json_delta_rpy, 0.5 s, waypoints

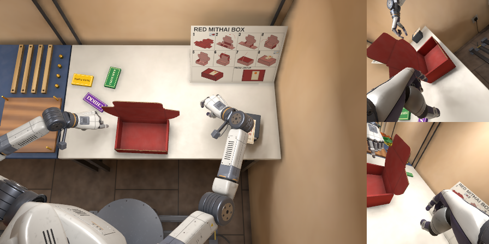R 699 -123 977, 3 29 -96, 40 88 28, 14, tips 15 26 124, 15 67 125, 6 43 74, -10 40 66, -22 39 59. L 423 273 907, 15 8 -99, -54 84 -1, 52, tips 15 -1 125, 15 -93 126, 6 -44 74, -10 -40 66, -21 -39 59. Base. Camera 277 -241 2188, 26 14 -96, 48 -88 0

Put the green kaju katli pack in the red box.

{"right": {"position": {"x": 0.0, "y": -0.4, "z": -0.2}, "thumb": {"thumb_x": -0.3, "thumb_y": 0.6, "thumb_z": -0.3}, "index": {"index_x": 0.5, "index_y": 0.3, "index_z": 0.3}, "middle": {"middle_x": -0.1, "middle_y": 0.2, "middle_z": -0.4}, "ring": {"ring_x": 0.0, "ring_y": 0.0, "ring_z": 0.2}, "little": {"little_x": 0.2, "little_y": 0.0, "little_z": 0.0}}, "left": {"position": {"x": 32.1, "y": 96.6, "z": -6.1}, "rotation": {"roll": 3.9, "pitch": -7.1, "yaw": -7.0}, "grip": 0.55, "thumb": {"thumb_x": 0.1, "thumb_y": 0.5, "thumb_z": -0.1}, "index": {"index_x": 0.1, "index_y": -0.1, "index_z": 0.2}, "middle": {"middle_x": 0.0, "middle_y": 0.0, "middle_z": 0.1}, "ring": {"ring_x": -0.1, "ring_y": 0.0, "ring_z": 0.1}, "little": {"little_x": 0.3, "little_y": 0.0, "little_z": 0.0}}}
